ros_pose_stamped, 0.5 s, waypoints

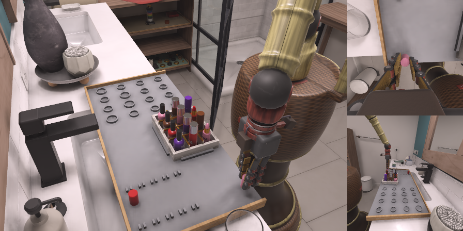R 463 277 59, 0 0 -100, -15 -99 0, 22. Base. Camera 874 585 648, -40 -67 -63, -86 52 0
pose: {position: {x: 0.4631, y: 0.2772, z: 0.0586}, orientation: {x: 0.997, y: -0.074, z: 0.001, w: 0.002}}
gripper: {position: 0.0216}
base: {forward: 0.0000, left: 0.0000, turn_left: 0.000}

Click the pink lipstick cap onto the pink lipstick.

pose: {position: {x: 0.4579, y: 0.1232, z: 0.1504}, orientation: {x: 0.997, y: -0.075, z: 0.001, w: 0.002}}
gripper: {position: 0.0118}
base: {forward: 0.0000, left: 0.0001, turn_left: 0.000}
